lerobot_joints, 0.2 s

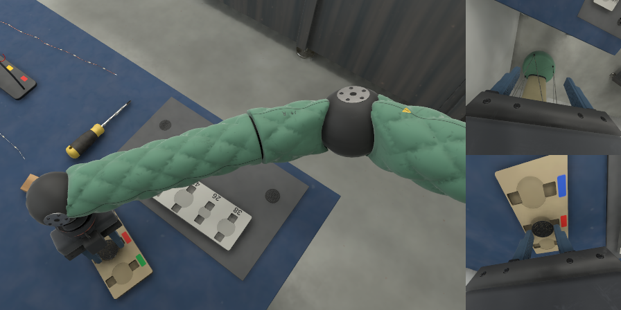R joints 65 18 -73 67 77 -91 70, 890 -13 28, -19 11 -97, -41 -91 -2, 41. L joints 146 9 -139 138 124 -34 83, 459 15 300, -2 1 -100, -1 -100 -1, 89. Torso joints 791. Camera 580 2 799, 22 -38 -90, -88 -47 -1
{"right_j1.pos": 64.7, "right_j2.pos": 17.6, "right_j3.pos": -73.2, "right_j4.pos": 66.9, "right_j5.pos": 76.6, "right_j6.pos": -91.0, "right_j7.pos": 70.1, "right_grip.pos": 38, "left_j1.pos": 146.2, "left_j2.pos": 8.8, "left_j3.pos": -139.1, "left_j4.pos": 137.9, "left_j5.pos": 124.2, "left_j6.pos": -33.8, "left_j7.pos": 83.0, "left_grip.pos": 81, "t1.pos": 790.6}

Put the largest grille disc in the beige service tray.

{"right_j1.pos": 64.6, "right_j2.pos": 17.2, "right_j3.pos": -73.2, "right_j4.pos": 66.1, "right_j5.pos": 76.4, "right_j6.pos": -90.7, "right_j7.pos": 69.6, "right_grip.pos": 35, "left_j1.pos": 146.2, "left_j2.pos": 8.8, "left_j3.pos": -139.2, "left_j4.pos": 137.9, "left_j5.pos": 124.2, "left_j6.pos": -33.8, "left_j7.pos": 83.0, "left_grip.pos": 81, "t1.pos": 790.7}
